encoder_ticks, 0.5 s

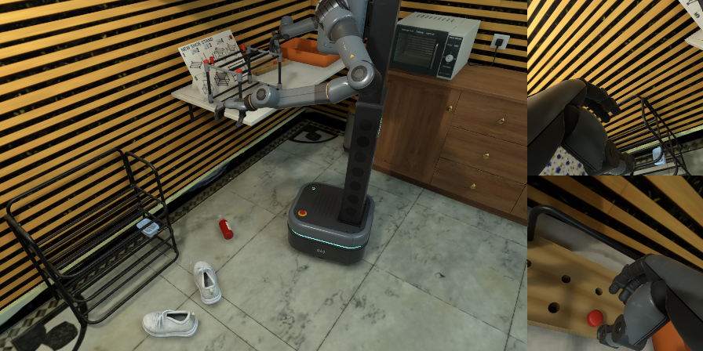R joints 12 62 -28 76 32 -47 62, 567 -582 899, 0 1 -100, 76 -64 0, 46, tips 17 15 123, 26 78 124, 6 78 125, -15 78 121. L joints -47 47 3 123 6 -12 39, 398 417 955, 40 -1 -92, -92 1 -40, 60, tips 17 -9 124, 27 -85 125, 6 -85 125, -16 -85 121. Torso joints 784. Base. Camera -220 1557 1642, 31 -74 -60, -93 -37 -2
2182,2752,1730,2909,2411,1519,2753,46,17,15,123,26,78,124,6,78,125,-15,78,121,1513,2587,2081,3447,2120,1910,2487,60,17,-9,124,27,-85,125,6,-85,125,-16,-85,121,784,0,0,2048

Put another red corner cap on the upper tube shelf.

2198,2719,1714,2855,2385,1540,2755,47,16,15,123,26,78,124,6,78,124,-15,78,121,1514,2587,2081,3447,2120,1909,2487,60,17,-8,124,27,-85,125,6,-85,125,-16,-86,121,784,0,0,2048
